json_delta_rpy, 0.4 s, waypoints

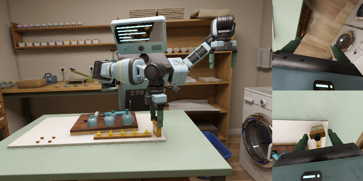R 632 -64 75, 0 0 -100, 100 9 0, 68. L 493 331 281, 0 0 -100, 0 100 0, 110. Base. Camera 1310 -259 344, -97 16 -19, 17 98 -4

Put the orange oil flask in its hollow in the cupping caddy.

{"right": {"position": {"x": 0.0, "y": -0.1, "z": -14.8}, "rotation": {"roll": 0.0, "pitch": 0.0, "yaw": -0.1}}, "left": {"position": {"x": -0.2, "y": 0.0, "z": 0.1}}, "base": {"forward": -0.1, "left": -0.1, "turn_left": 0.0}}
